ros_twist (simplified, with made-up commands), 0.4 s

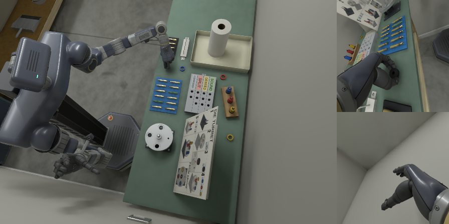R 350 -302 557, 82 -26 50, -52 -1 85, 96, tips 15 -12 123, 21 106 124, 4 106 125, -13 107 122, -28 104 102. L 437 445 20, 0 0 -100, -43 90 0, 27, tips 15 -28 124, 23 -69 125, 6 -70 125, -10 -42 56, -22 -42 51. Base. Camera 680 -303 1271, -12 32 -94, 98 20 -6

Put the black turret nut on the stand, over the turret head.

right_twist: {linear: {x: 0.000, y: 0.000, z: 0.000}, angular: {x: 0.00, y: 0.00, z: 0.00}}
right_gripper: {position: 0.096}
right_thumb: {thumb_x: 0.000, thumb_y: 0.000, thumb_z: 0.000}
right_index: {index_x: 0.000, index_y: 0.000, index_z: 0.000}
right_middle: {middle_x: 0.000, middle_y: 0.000, middle_z: 0.000}
right_ring: {ring_x: 0.000, ring_y: 0.000, ring_z: 0.000}
right_little: {little_x: 0.000, little_y: 0.000, little_z: 0.000}
left_twist: {linear: {x: 0.016, y: -0.148, z: 0.103}, angular: {x: 0.08, y: -0.37, z: 0.37}}
left_gripper: {position: 0.012}
left_thumb: {thumb_x: 0.000, thumb_y: 0.000, thumb_z: 0.000}
left_index: {index_x: 0.000, index_y: 0.000, index_z: 0.000}
left_middle: {middle_x: 0.000, middle_y: 0.000, middle_z: 0.000}
left_ring: {ring_x: 0.000, ring_y: 0.000, ring_z: 0.000}
left_little: {little_x: 0.000, little_y: 0.000, little_z: 0.000}
cmd_vel: {linear: {x: 0.000, y: 0.000}, angular: {z: 0.000}}
